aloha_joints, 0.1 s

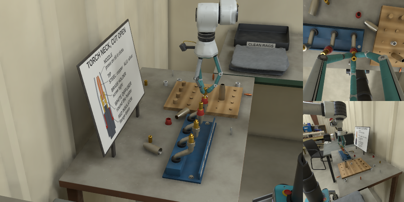R joints 84 10 -102 103 82 -81 -147, 479 101 180, -1 -4 -100, -49 -87 4, 10, tips 0 -10 199, 10 6 199, -11 6 199. Torso joints 501. Base. Camera 394 1449 869, 18 -86 -48, -98 -20 -2
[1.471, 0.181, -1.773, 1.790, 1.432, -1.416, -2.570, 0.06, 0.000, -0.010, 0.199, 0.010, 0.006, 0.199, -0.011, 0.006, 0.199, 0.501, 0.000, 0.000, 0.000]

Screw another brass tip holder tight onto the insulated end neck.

[1.460, 0.199, -1.772, 1.801, 1.420, -1.395, -2.575, 0.00, 0.000, -0.004, 0.197, -0.001, 0.002, 0.195, 0.000, 0.001, 0.195, 0.501, 0.000, 0.000, 0.000]
